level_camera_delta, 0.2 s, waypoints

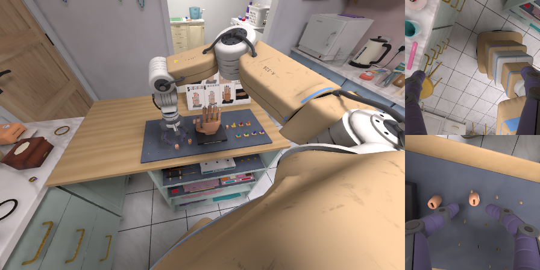R -117 473 388, 0 100 0, -93 0 -36, 36, tips 0 -27 146, 0 26 147. L -412 200 -55, 0 100 0, 76 0 65, 126, tips 0 75 146, 0 -74 147. Base. Head -40 48. Camera 536, 0 74 67, 100 0 0

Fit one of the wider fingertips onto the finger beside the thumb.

R500504500500499500497t500503500i500498500 L500500500500500500500 B500500500
